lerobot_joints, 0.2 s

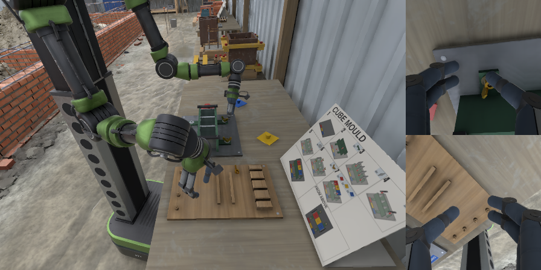R joints 24 7 105 42 -105 105, 494 -322 1013, 0 0 -100, -42 -91 0, 39, tips 0 -29 145, 12 28 147, -12 28 146. L joints 15 8 83 39 -103 85, 484 260 897, -10 0 -99, 5 -100 0, 37, tips 0 26 145, 12 -28 146, -12 -28 146. Torso joints 772. Base. Camera 637 -702 1500, -25 76 -60, 96 27 -6
{"right_j1.pos": 23.5, "right_j2.pos": 7.0, "right_j3.pos": 104.6, "right_j4.pos": 41.9, "right_j5.pos": -105.3, "right_j6.pos": 105.0, "right_grip.pos": 31, "right_thumb_x.pos": 0.0, "right_thumb_y.pos": -28.5, "right_thumb_z.pos": 145.3, "right_index_x.pos": 11.5, "right_index_y.pos": 28.1, "right_index_z.pos": 146.9, "right_middle_x.pos": -11.5, "right_middle_y.pos": 27.7, "right_middle_z.pos": 146.5, "left_j1.pos": 14.6, "left_j2.pos": 8.4, "left_j3.pos": 83.2, "left_j4.pos": 39.0, "left_j5.pos": -103.4, "left_j6.pos": 85.5, "left_grip.pos": 29, "left_thumb_x.pos": 0.0, "left_thumb_y.pos": 26.3, "left_thumb_z.pos": 144.8, "left_index_x.pos": 11.5, "left_index_y.pos": -28.0, "left_index_z.pos": 146.3, "left_middle_x.pos": -11.5, "left_middle_y.pos": -27.5, "left_middle_z.pos": 146.2, "t1.pos": 772.2, "forward.pos": 0.0, "left.pos": 0.0, "turn_left.pos": 0.0}

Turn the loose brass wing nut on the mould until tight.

{"right_j1.pos": 23.6, "right_j2.pos": 6.8, "right_j3.pos": 104.9, "right_j4.pos": 42.0, "right_j5.pos": -105.4, "right_j6.pos": 105.0, "right_grip.pos": 31, "right_thumb_x.pos": 0.0, "right_thumb_y.pos": -28.1, "right_thumb_z.pos": 145.2, "right_index_x.pos": 11.5, "right_index_y.pos": 28.8, "right_index_z.pos": 146.6, "right_middle_x.pos": -11.5, "right_middle_y.pos": 27.8, "right_middle_z.pos": 146.4, "left_j1.pos": 12.5, "left_j2.pos": 4.6, "left_j3.pos": 87.9, "left_j4.pos": 39.5, "left_j5.pos": -102.6, "left_j6.pos": 87.7, "left_grip.pos": 33, "left_thumb_x.pos": 0.0, "left_thumb_y.pos": 30.8, "left_thumb_z.pos": 145.3, "left_index_x.pos": 11.5, "left_index_y.pos": -28.1, "left_index_z.pos": 146.3, "left_middle_x.pos": -11.5, "left_middle_y.pos": -26.9, "left_middle_z.pos": 146.1, "t1.pos": 772.2, "forward.pos": 0.0, "left.pos": 0.0, "turn_left.pos": 0.0}
